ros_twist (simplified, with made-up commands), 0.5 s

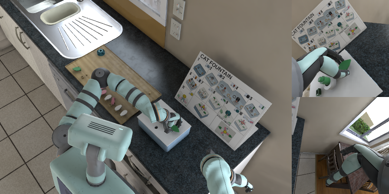R 365 -363 284, 0 0 -100, 64 -77 0, 81, tips 13 -10 103, 18 89 104, 3 90 105. L 497 -4 105, -3 -15 -99, -99 12 1, 27, tips 14 -18 105, 19 -59 106, 6 -57 105. Base. Camera -87 -378 1269, 43 41 -80, 69 -72 0

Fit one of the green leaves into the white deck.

right_twist: {linear: {x: 0.000, y: 0.000, z: 0.000}, angular: {x: 0.00, y: 0.00, z: 0.00}}
right_gripper: {position: 0.081}
right_thumb: {thumb_x: 0.000, thumb_y: 0.000, thumb_z: 0.000}
right_index: {index_x: 0.000, index_y: 0.000, index_z: 0.000}
right_middle: {middle_x: 0.000, middle_y: 0.000, middle_z: 0.000}
left_twist: {linear: {x: 0.000, y: 0.000, z: 0.000}, angular: {x: 0.00, y: 0.00, z: 0.00}}
left_gripper: {position: 0.036}
left_thumb: {thumb_x: -0.002, thumb_y: 0.005, thumb_z: 0.000}
left_index: {index_x: 0.000, index_y: -0.011, index_z: 0.000}
left_middle: {middle_x: 0.000, middle_y: -0.011, middle_z: 0.000}
cmd_vel: {linear: {x: 0.000, y: 0.000}, angular: {z: 0.000}}
